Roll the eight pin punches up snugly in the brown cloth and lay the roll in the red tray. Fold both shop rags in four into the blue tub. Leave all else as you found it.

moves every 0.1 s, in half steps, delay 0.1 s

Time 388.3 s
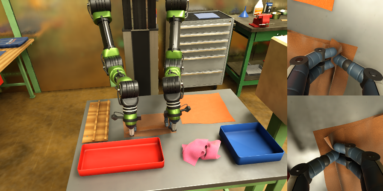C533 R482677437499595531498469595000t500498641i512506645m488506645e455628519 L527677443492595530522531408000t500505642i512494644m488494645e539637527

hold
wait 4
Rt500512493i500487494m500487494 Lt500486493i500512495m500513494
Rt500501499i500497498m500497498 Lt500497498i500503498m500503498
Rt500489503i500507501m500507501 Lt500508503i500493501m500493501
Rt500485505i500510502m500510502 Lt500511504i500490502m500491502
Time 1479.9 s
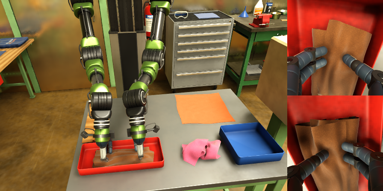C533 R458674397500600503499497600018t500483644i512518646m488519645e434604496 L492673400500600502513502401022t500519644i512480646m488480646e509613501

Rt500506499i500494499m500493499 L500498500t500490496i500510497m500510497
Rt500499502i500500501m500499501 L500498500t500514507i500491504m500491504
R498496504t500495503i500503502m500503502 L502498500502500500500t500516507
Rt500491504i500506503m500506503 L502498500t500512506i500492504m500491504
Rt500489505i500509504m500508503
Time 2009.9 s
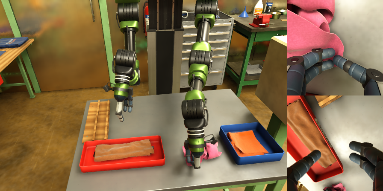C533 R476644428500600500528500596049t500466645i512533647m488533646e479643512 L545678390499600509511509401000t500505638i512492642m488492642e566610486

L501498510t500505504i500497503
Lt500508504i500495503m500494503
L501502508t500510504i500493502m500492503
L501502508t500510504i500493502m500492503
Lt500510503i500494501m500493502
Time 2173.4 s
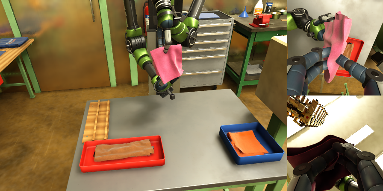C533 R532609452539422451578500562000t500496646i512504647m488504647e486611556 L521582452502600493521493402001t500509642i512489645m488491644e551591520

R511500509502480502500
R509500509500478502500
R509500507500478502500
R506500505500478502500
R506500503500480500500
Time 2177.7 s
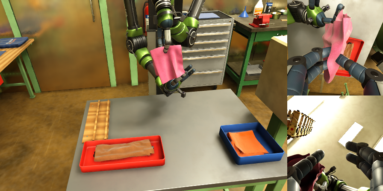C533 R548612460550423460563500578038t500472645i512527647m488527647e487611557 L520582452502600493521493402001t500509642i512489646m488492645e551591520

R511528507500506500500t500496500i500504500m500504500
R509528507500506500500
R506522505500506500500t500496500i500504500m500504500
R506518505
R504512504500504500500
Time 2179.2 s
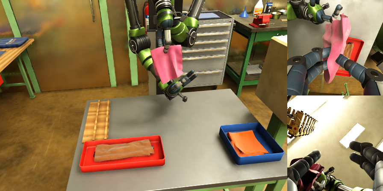C533 R550619461548423457567500574050t500466645i512533647m488533647e492610552 L520582452502600493521493402001t500509642i512489646m488492645e551591520

hold
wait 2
R496498502500502500500t500497500i500503500m500503500
R492500501500504502500t500496500i500504500m500504500
R482500498500506502500t500495500i500505500m500504500
R473500494502508502500m500504500
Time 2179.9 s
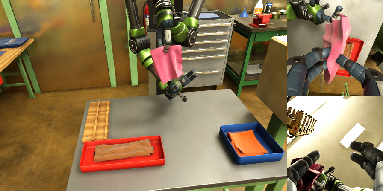C533 R549619461547424456567500574054t500464645i512535647m488535647e492610552 L521582452502600493521493402001t500509642i512489646m488492645e551591520

R463500493502508502500t500496500i500504500m500504500
R457502492502508502500t500496500i500504500m500504500
R451502490502508502500t500496500i500505500m500505500
R447502489502508502500t500497500
R445500487502508500500t500496500i500505500m500505500
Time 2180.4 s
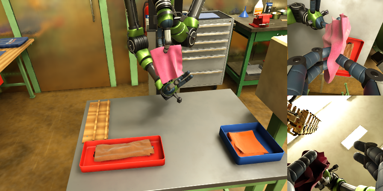C533 R542619459546425453571500570066t500458645i512541647m488541647e489610554 L520582452502600493521493402001t500509642i512489646m488492645e551591520

R445502489502508500500t500496500
R447502489500508500500t500495500i500505500m500505500
R449502488500508502500t500496500
R455502490502508502500t500495500i500505500m500505500
R461502491502510502500
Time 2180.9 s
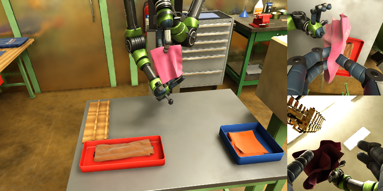C533 R531620456544426450575500566078t500452645i512547647m488547647e485611557 L520582452502600493521493402001t500509642i512489646m488492645e551591520

R469500495502510502500t500495500i500505500m500505500
R480498498
R488498499
R496498500500502500500
R500500502500502500500
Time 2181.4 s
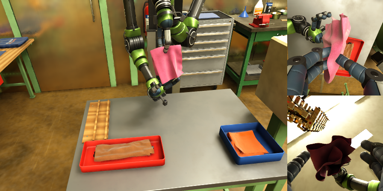C533 R525620454543427447578500562089t500446645i512553647m488553647e484611558 L520582452502600493521493402001t500509642i512489646m488492645e551591520

hold
hold
R500498502
R500498502500502500500t500503500m500499500
R498498502500506500500t500511500i500493500m500493500
R496498502500508500500t500505500i500496500m500496500
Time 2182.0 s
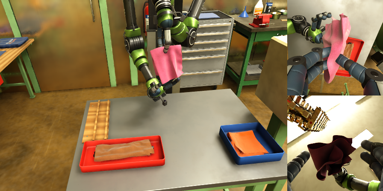C533 R525620454542427446579500562089t500446645i512553647m488553647e484611558 L520582452502600493521493402001t500509642i512489646m488492645e551591520

R494498503500510500500i500496500m500496500
R492498503500510500500t500501500i500496500m500496500
R490498503500510502500t500505500i500498500m500498500
R486498503502512502500t500512500i500494500m500493500
R484498501502512500500t500503500i500496500m500496500
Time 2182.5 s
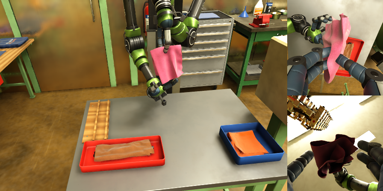C533 R523620454539427444582500557075t500454645i512546647m488546647e484611558 L520582452502600493521493402001t500509642i512489646m488492645e551591520

R482498502500512500500t500502500i500496500m500495500
R482498502500510500500i500495500m500496500
R480500502500510500500t500504500m500495500
R480498504500510500500i500495500m500495500
R480498504500512500500t500505500i500495500m500495500
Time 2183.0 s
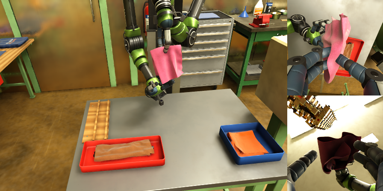C533 R520620454535428440586500550062t500460645i512540647m488539647e483612559 L520582452502600493521493402001t500509642i512489646m488492645e551591520

R482498504500512500500t500504500i500495500m500495500
R484500503500512500500t500505500i500495500m500495500
R486500501500512500500t500502500i500498500m500498500
R488498501502510502500t500508499i500493499m500493499
R490496503502510502500t500503500i500496500m500496500
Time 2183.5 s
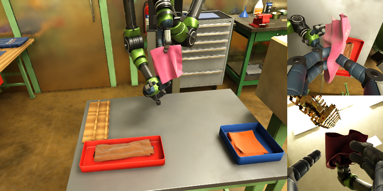C533 R516620454530428438590500543049t500467646i512534647m488533647e483612560 L520582452502600493521493402001t500509642i512489646m488492645e551591520

R490494503502508500500t500505500i500494500m500495500
R490492505500508500500t500501500i500498500m500499500
R492490503500508500500t500508498i500494498m500494498
R492490505500508500500t500501500i500498500m500499500
R492490503500508500500t500506499i500494499m500495499
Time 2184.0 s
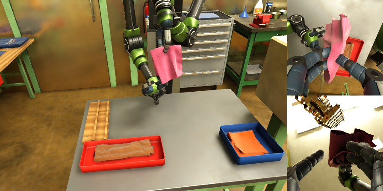C533 R513620454526429435593500538036t500473645i512527646m488527646e482612561 L520582452502600493521493402001t500509642i512489646m488492645e551591520

R492490505502508500500t500501501i500498501m500499501
Rt500503501i500496501m500496501
R496494504502506502500t500503501i500496501m500497501
R498496502500506502500i500496500m500495500
Rt500506498i500495498m500495498
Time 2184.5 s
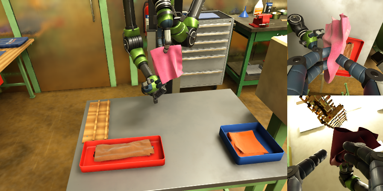C533 R512618454523429433594500533027t500478645i512522647m488522647e482612563 L520582452502600493521493402001t500509642i512489646m488492645e551591520

Rt500512496i500490497m500490497
Rt500502500i500498500m500498500
Rt500504499i500496499m500496499
Rt500494502i500504501m500504501
Rt500494501i500505501m500504501
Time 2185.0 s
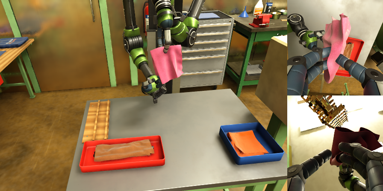C533 R512618454522429433595500531012t500486644i512515645m488515645e482612562 L520582452502600493521493402001t500509642i512489646m488492645e551591520

R502496504t500494502
R502494504t500496501m500503501
R504492504
R504490502t500498500i500502500m500502500
R504490502
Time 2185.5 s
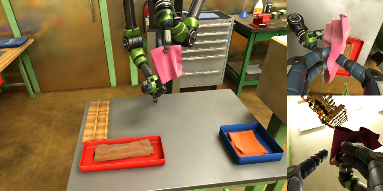C533 R512617454522429433595500531023t500479645i512519646m488520646e482612563 L520582452502600493521493402001t500509642i512489646m488492645e551591520

R504488502m500501500
R504486504
R502484504
R502482502
R502480502
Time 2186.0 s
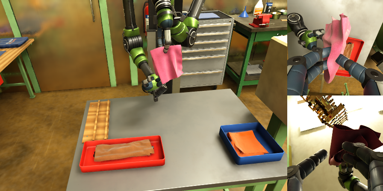C533 R512615454522429433595500531026t500478645i512521646m488521646e481612564 L520582452502600493521493402001t500509642i512489646m488492645e551591520

R502478502
R500478504
R500478504
R500480502
R502484502
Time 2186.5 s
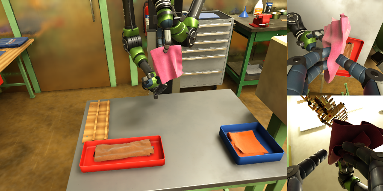C533 R512611454522430433595500531026t500478645i512521646m488521646e480612566 L520582452502600493521493402001t500509642i512489646m488492645e551591520

R502488502
hold
hold
hold
hold
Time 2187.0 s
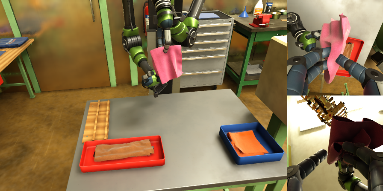C533 R512609454522429433595500531026t500478645i512521646m488521646e480612566 L520582452502600493521493402001t500509642i512489646m488492645e551591520

hold
Rt500502500i500499500m500499500
R502498500t500508498i500494499m500494499
Rt500501500i500499500m500499500
R504496498t500507497i500494498m500494498
R504496498t500500501i500498501m500498501
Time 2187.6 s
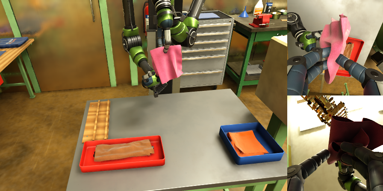C533 R512609454522429433595500531019t500482645i512518646m488518646e480612566 L520582452502600493521493402001t500509642i512489646m488492645e551591520

R504496498t500505499i500496499m500496499
R504496500t500512496i500491497m500491497
Rt500519491i500486494m500486494
R502496500t500516492i500487495m500487495
Rt500509497i500492498m500492498
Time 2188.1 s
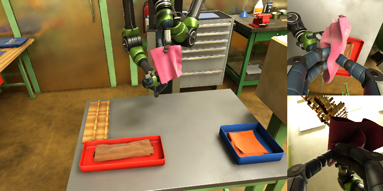C533 R513609453522429433595500531000t500493641i512508643m488509643e480612566 L520582452502600493521493402001t500509642i512489646m488492645e551591520

Rt500512495i500491497m500489497
R502498502t500513493i500490496m500488495
Rt500514493i500489496m500486495
hold
hold
Rt500515492m500486494
Ri500489495
Rt500516492
hold
hold
Rm500485493
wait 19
R500500504504498502500 L502502502
R499500506508494503500 L502504504502498502500
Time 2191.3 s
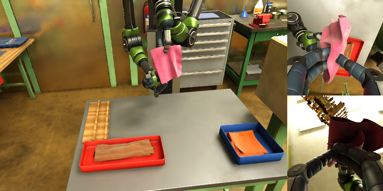C533 R513609453522429433595500531000t500493642i512506644m488509645e480612565 L520582452502600493521493402001t500509642i512489646m488492645e551591520

R497504508512492505500 L504508504
R497506512514490505500 L505512506502496502500
R495510514515490507500 L506518505502496500500
R496512518515488507500 L507522507502496500500
R496514520515488507500 L509526507
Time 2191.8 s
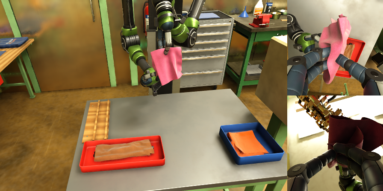C533 R512610454528436428593500537000t500493642i512506644m488509645e477612571 L521584452501600494523494403001t500509642i512489646m488492645e552592520

R496516520515488507500 L511530507502498500500
R496516520515490507500 L511530507502498500500
R496516520515490507500 L511530507502496502500
R496516518515490507500 L511532507
R497516516515490507500 L513532507502496502500
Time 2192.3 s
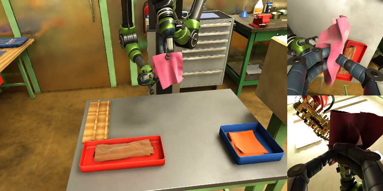C533 R511614458537445425590500544000t500493642i512506644m488509645e473612579 L523590453501600496525496403001t500509642i512489646m488492645e555594523

R499516516515492509500 L513530507502494502500
R501516514517492509500 L515530507500490502500
R503518514519494510500 L517532507500488502500
R505516514519494512500 L519532506500486502500
R507518515519494512500 L521534506500486502500
